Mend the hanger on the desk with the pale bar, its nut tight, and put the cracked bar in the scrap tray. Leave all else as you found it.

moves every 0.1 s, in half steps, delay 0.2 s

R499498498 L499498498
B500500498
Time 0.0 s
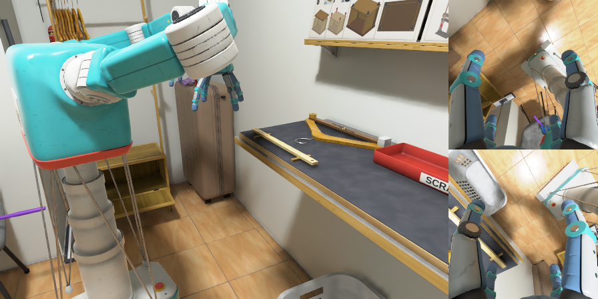C522 R496550457501600500442500581126t500427623i572500623m500572623r428500623e493509386 L468550542500600500558500419126t500573623i573500623m500427623r427500623e415510589

B500500492
B500500482
L497496499 B500500472
L498496497 B500499465
B500497459
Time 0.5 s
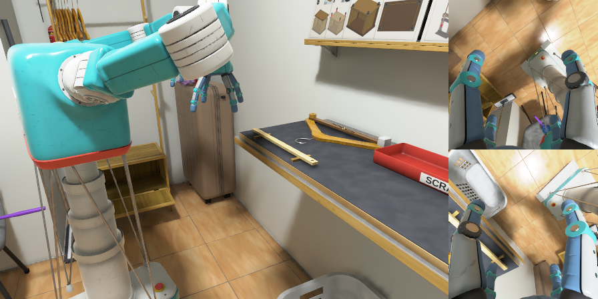C522 R495550454501600500444500583126t500427623i572500623m500572623r428500623e491509384 L469550539500600500555500417126t500573623i573500623m500427623r427500623e417510588

R500498500 B500496451
R499498498 B501495444
B501493440
B500491436
L500498500 B500489431
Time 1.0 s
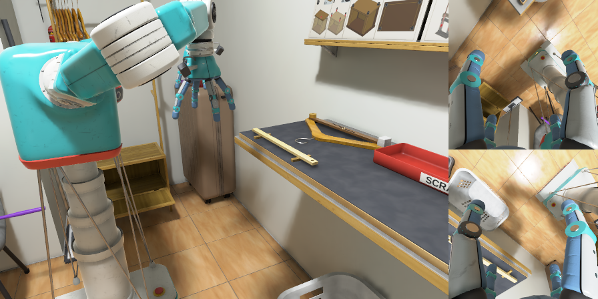C522 R487550435501600500460500592126t500427623i572500623m500572623r428500623e472509369 L478550524500600500539500408126t500573623i573500623m500427623r427500623e434510582

B500487427
L501498497 B500484426
B501482424
R499496498 B501479423
B502476424
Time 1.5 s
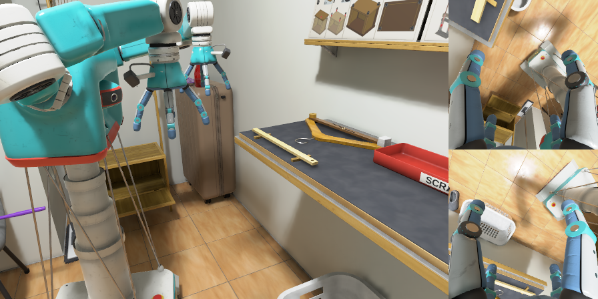C522 R470550411501600500487500599126t500427623i572500623m500572623r428500623e437509351 L485550499500600500513500401126t500573623i573500623m500427623r427500623e459510568

R500498500 B503474422
B504472424
B505469433
B506466440
B506464447
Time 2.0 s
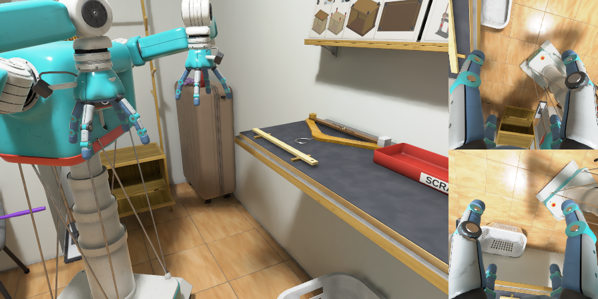C522 R440550389501600500521500598126t500427623i572500623m500572623r428500623e385509344 L484550467500600500478500402126t500573623i573500623m500427623r427500623e485510537

B505462458
R501498502 B504460462
B503458466
B503456474
B502455478
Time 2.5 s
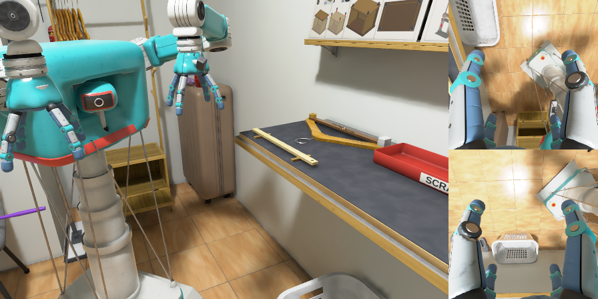C522 R421550380500600499542500591126t500427623i572500623m500572623r428500623e360509348 L481550447500600500458500409126t500573623i573500623m500427623r427500623e495510518

B501454486
R501498502 B501453491
L498496504 B500453490
B501451504
R503498501 B503451512
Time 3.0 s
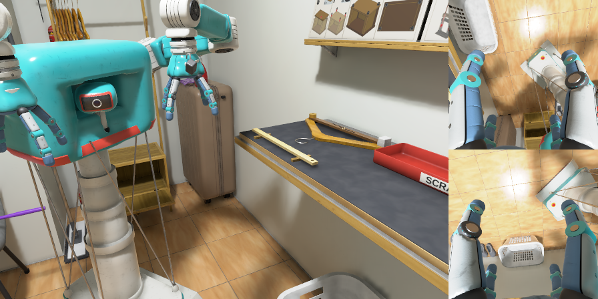C522 R412550378500600499551501586126t500427623i572500623m500572623r428500623e347509352 L478550438500600500449500414126t500573623i573500623m500427623r427500623e499510506

L499498503 B507451523
B512451544
R503498501 L502498503 B516452562
B520454574
R503498501 B523456583
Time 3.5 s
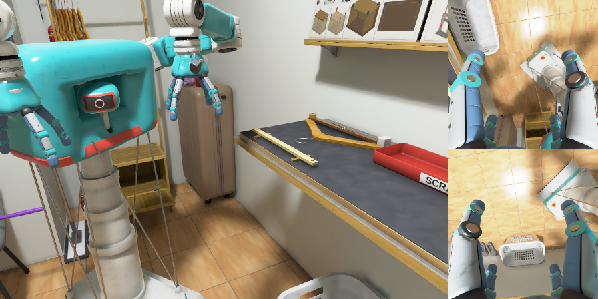C522 R419550376501600499548500587126t500427623i572500623m500572623r428500623e351509350 L483550438500600500451500413126t500573623i573500623m500427623r427500623e503510504

B527458590
R501498502 L501498502 B530461597
R504498502 B532464602
R501498502500498500500 B534467606
B536471606
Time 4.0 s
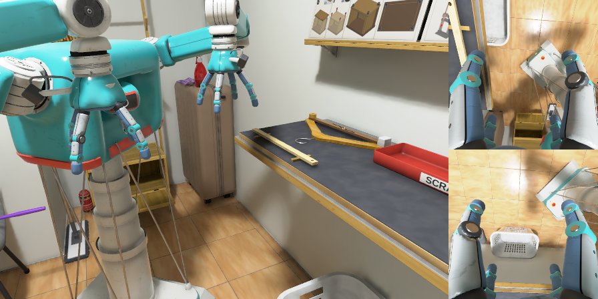C522 R455550377500600500528500596126t500427623i572500623m500572623r428500623e392509337 L504550453500600500472500404126t500573623i573500623m500427623r427500623e509510521

L501498502500498500500 B537474608
B537478608
B536481605
B536485600
B535488596
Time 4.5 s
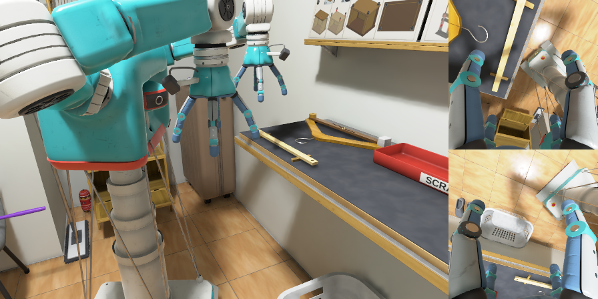C522 R500550391501600500498500600126t500427623i572500623m500572623r428500623e451509334 L525550477500600500502500400126t500573623i573500623m500427623r427500623e510510544

R501498502 B533490590
B530493584
B526495575
B523497561
R497498499 L499498498500502500500 B518499545
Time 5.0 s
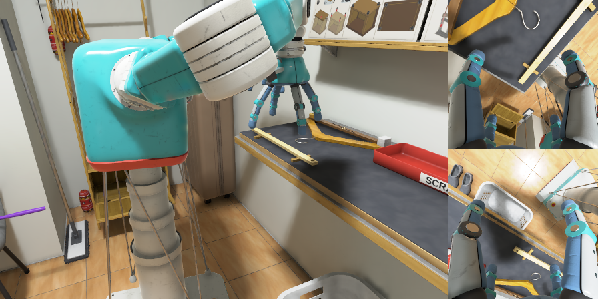C522 R535550413501600500473500596126t500427623i572500623m500572623r428500623e503510346 L538550502500600500526500404126t500573623i573500623m500427623r427500623e506510563

R496498498 B512500531
R495496496500502500500 B507501515
L495494496
R495496496
hold
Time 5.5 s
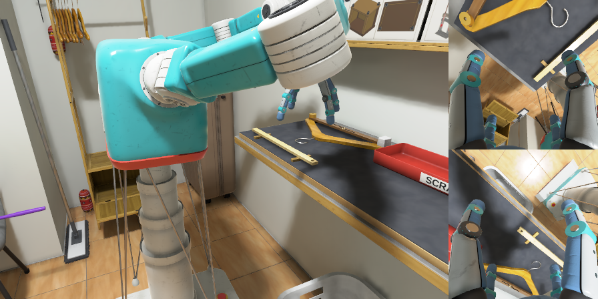C522 R548550425500600500464500593126t500427623i572500623m500572623r428500623e527509356 L541550514500600500536500407126t500573623i573500623m500427623r427500623e502510572

R498498501
hold
hold
R505500509502482499500t500502500i498500500m500498500r502500500 L501500502500508500500t500497500i497500500m500503500r503500500e498492501 B500500500
R517504520501460497500t500511500i489500500m500489500r511500500 L507502503500518500500t500489500i489500500m500511500r511500500e495484503
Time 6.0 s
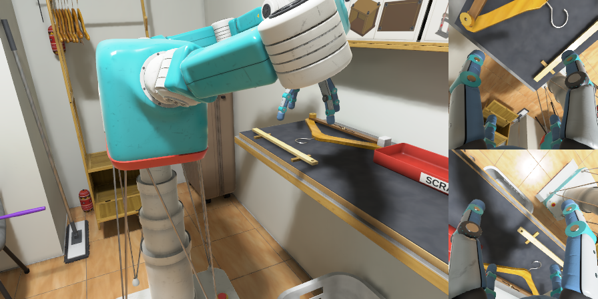C522 R548550425500600500464500593126t500427623i572500623m500572623r428500623e527509357 L541550514500600500536500407126t500573623i573500623m500427623r427500623e502510572

R528510532500438496500t500512500i488500500m500488500r512500500 L511504507500526500500t500488500i488500500m500512500r512500500
R535512540501420495500t500510499i489500499m500490499r510500499 L513508506500534500500t500490500i489500500m500511500r511500500
R541514545500408493500t500507499i490500499m500490499r510500499 L514510508500540500500t500493500i489500500m500511500r511500500
R543516549499402491500t500506500i489500500m500489500r511500500 L518510510500546500500t500495500i489500500m500511500r511500500
R544516551498400492500t500505500i488500500m500488500r512500500 L521512511500552500500t500495500i489500500m500511500r511500500
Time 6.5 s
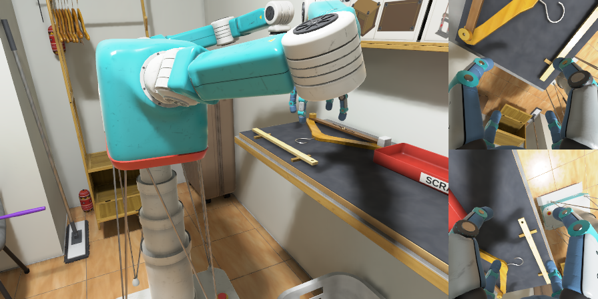C522 R555552432503600501422502562105t500441623i559500623m500559623r441500623e535515362 L544552515500600500514500401105t500559623i559500623m500441623r441500623e502509572

R544516551497400490500t500506500i488500500m500488500r512500500 L522514513500556500500t500494500i489500500m500511500r511500500
R542516552497400490500t500507500i488500500m500488500r512500500 L522514513499558498500t500493500i489500500m500511500r511500500
R541516550494398490500t500508500i488500500m500488500r512500500 L522514513499558498500t500492500i488500500m500512500r512500500
R543516549493400488500t500509500i488500500m500488500r512500500 L522514513502558499500t500491500i488500500m500512500r512500500
R544516551493398488500t500509500i488500500m500488500r512500500 L523514512502558499500t500491500i488500500m500512500r512500500
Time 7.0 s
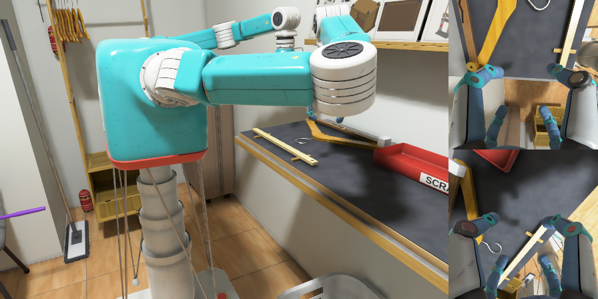C522 R567558446508600504404509473078t500450623i542500623m500542623r458500623e547524376 L550556519500600499464499407079t500550624i542500624m500458624r458500624e502513572

R543516549493400488500t500512500i495500500m500495500r505500500 L523514512500558500500t500489500i487500500m500513500r513500500
R543514549491400489500t500512500i495500500m500495500r505500500 L522514513500558500500t500488500i494500500m500506500r506500500
R541514550490400487500t500512500i497500500m500496500r504500500 L522514513500558500500t500487499i494500499m500506499r506500499
R541516550487400487500t500506499i487500497m500487497r513500497 L522514513500558500500t500490499i498500499m500502499r502500499
R544516551486400485500t500502500i498500500m500498500r502500500 L521514511500558500500t500493497i486500495m500514495r514500495
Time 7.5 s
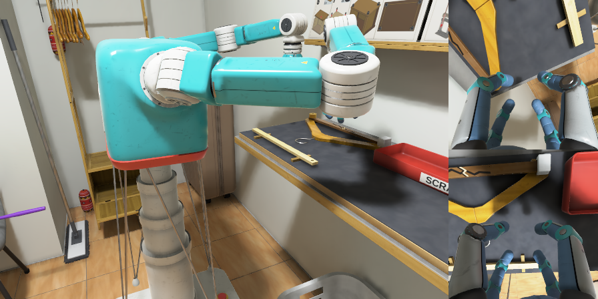C522 R580563460514599506468510406049t500467623i530500623m500530623r470500623e553529389 L557561522500600500420500440047t500533624i527500624m500473624r473500624e503516570

R544514551486400485500t500507498i491500497m500491497r509500497 L521514511500556500500t500498500i497500500m500502500r502500500
R543514549485400486500t500502500i504500501m500504501r496500501 L519512512500550500500t500495499i493500498m500507498r507500498
R542514547485402486500t500500501 L515508510500544500500t500485495i483500492m500517492r517500492
R538514545485410486500 L513506506499536498500t500500501i501500501m500500501r500500501
R534512538486422488500 L510506506501530497500t500503502i508500503m500492503r492500503
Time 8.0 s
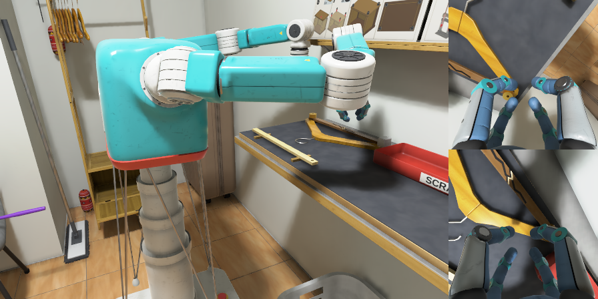C522 R593568474520598508557496418035t500474622i523500622m500523622r477500622e557530402 L563565526499600500401499486028t500523622i518500621m500481621r481500621e505518568

R525508527489442490500 L508504505502522499500i512500505m500488505r488500505
R515502517493462492500 L504500502500514500500t500502501
R505500509497480495500 L500498500500508500500
hold
hold
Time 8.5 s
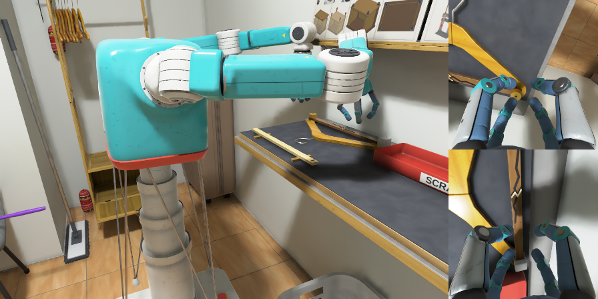C522 R601571482523597510591482463041t500472623i527500623m500527623r473500623e558529412 L565567527500600500400500508032t500523623i522500623m500478623r478500623e505519566

hold
hold
hold
R496494498 L497494499
hold
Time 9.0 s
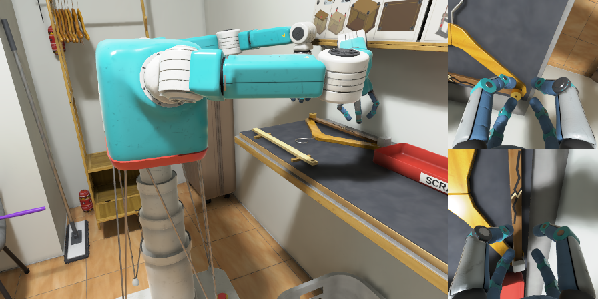C522 R601571483524597511591482463041t500472623i527500623m500527623r473500623e558529412 L565567527500600500400500509032t500523623i523500623m500477623r477500623e505519566

hold
L499496498
hold
R499498498 L497498499500502500500
R500514500 L497506499500514500500
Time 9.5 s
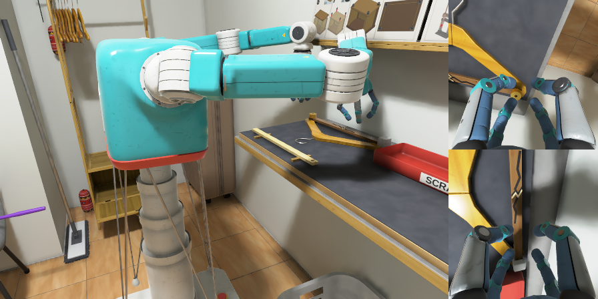C522 R600570482524597511591482463041t500472623i527500623m500527623r473500623e558529412 L565567527500600500400500509032t500523623i523500623m500477623r477500623e505519566

R502532499 L498516501500528500500
R502546499 L500524500500540500500
R502550499 L498528501500544500500
R499542498 L497526499500532500500
R497530499 L497522499500518500500
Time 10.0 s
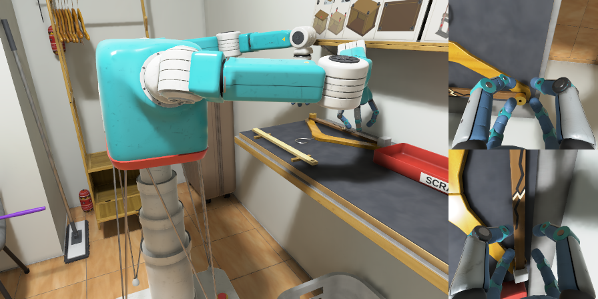C522 R601578482523597511591482463041t500472623i527500623m500527623r473500623e558532412 L565571527500600500405500532032t500523623i523500623m500477623r477500623e505521567

L497514499500508500500
R497502499
hold
hold
Rt500506500i495500500m500495500r505500500
hold
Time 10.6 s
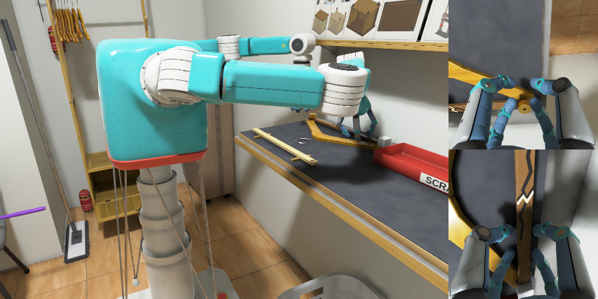C522 R601584482524597511591482463041t500472623i527500623m500527623r473500623e558536411 L565576527500600500410500544032t500523623i523500623m500477623r477500623e505524567

Rt500506500i495500500
Rt500506500i495500500m500495500r505500500
Rt500506500i495500500m500495500r505500500
Rt500501499i500500499m500499500r505500500
R500496500t500505498i494500498m500494498r505500498
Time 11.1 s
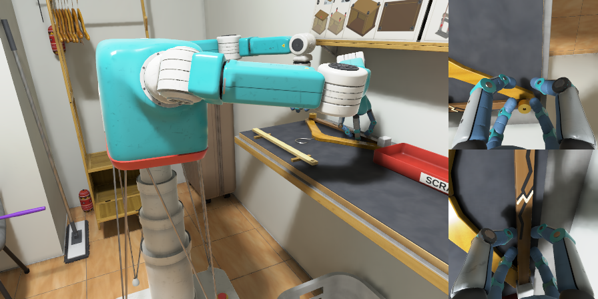C522 R601584482524597511591482463029t500480624i522500624m500522623r479500623e558536411 L565576527500600500410500543032t500523623i523500623m500477623r477500623e505524567

Rt500512495i484500493m500485493r513500494
Rt500517491i476500487m500476487r521500488
Rt500518490i475500486m500475486r522500487
R493496497t500517491r521500488
R485496495r520500489
R473498490i477500487
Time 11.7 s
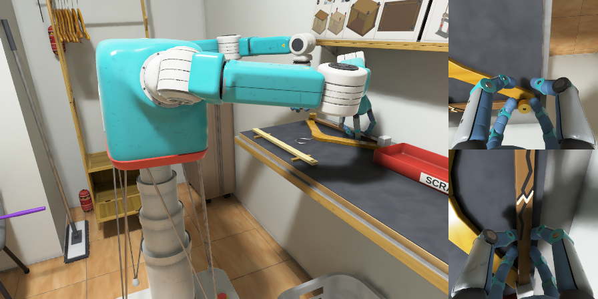C522 R601584482523597511591482463024t500483623i520500623m500520623r483500622e558536412 L565576527500600500410500543032t500523623i523500623m500477623r477500623e505524567

R464498487
R460496484502498499500
R461496486
R467498487
R473498490500498500500
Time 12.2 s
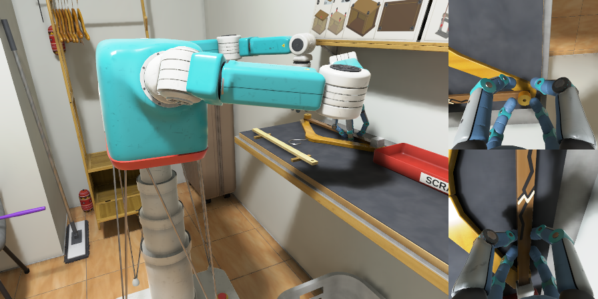C522 R594584480524597511591482463023t500483623i520500623m500519623r483500622e557536406 L565576527500600500410500543032t500523623i523500623m500477623r477500623e505524567

R484498493
hold
hold
hold
R497496499t500508496i487500494m501487494r510500495 L504514502500498500500
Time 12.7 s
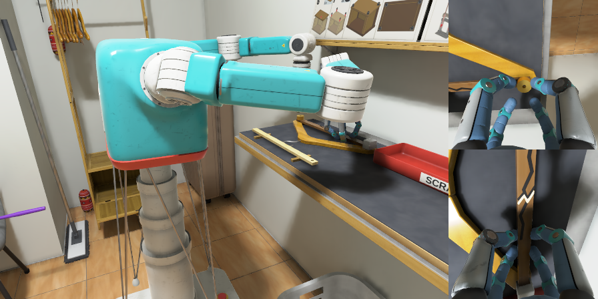C522 R589584478523597511592482464023t500483623i520500623m500519623r483500622e556536402 L565576527500600500410500543032t500523623i523500623m500477623r477500623e505524567

Rt500501500i499500500m500499500r501500500 L508530505499496498500
R500496500497498507500t500499500i501500500m500501500r499500500 L505534504499496498500
R501494502492500514500t500498500i502500500m500502500r498500500 L501526502
R501494502489500521500t500497499i503500499m500503499r497500499 L500514500
R503494501488500523500t500493500i506500500m500506500r494500500
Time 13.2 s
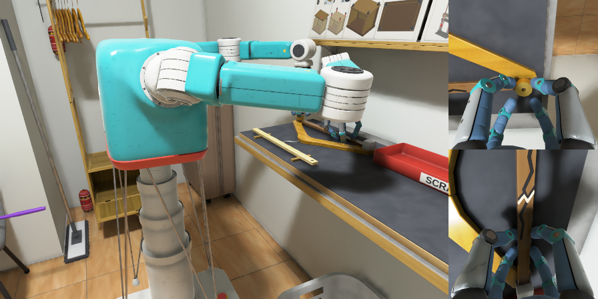C522 R589584477521597510592484465027t500481623i522500623m500521623r481500622e557536403 L566581528500600500409500542032t500523623i523500623m500477623r477500623e505527567

R502494499489500521500t500493500i506500500m500506500r492500501
R500494500492500514500i503500500m500503500r495500501 L497496499
R498496501497500507500t500498500
R497498499499500503500
hold
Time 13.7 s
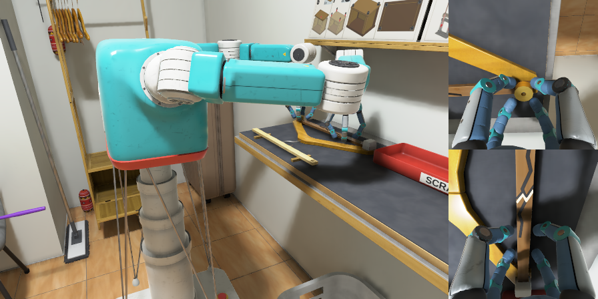C522 R589584478503600501594498466041t500473623i528500623m500527623r473500623e558534411 L566583528500600500409501541032t500523623i523500623m500477623r477500623e505528567

hold
R500496500502502499500t500504500i496500500m500496500r503500500 L500498500500498500500t500496500i496500500m500504500r504500500
Rt500505500r504500500 L500500500t500495500i495500500m500505500r505500500
R499498498500502500500t500505500i496500500m500496500r504500500 Lt500495500i495500500m500505500r505500500
Rt500505500i495500500m500496500r504500500 L497498499500498500500t500501500i495500500m500505500r505500500
